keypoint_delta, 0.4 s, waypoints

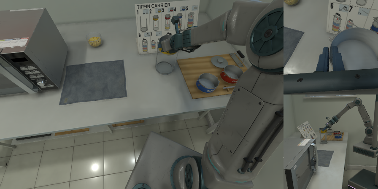R 103 449 589, -40 64 66, 85 0 52, 7. Base. Camera 649, 0 85 53, 100 0 0

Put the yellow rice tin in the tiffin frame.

R500584500505500502498500497 B500500500
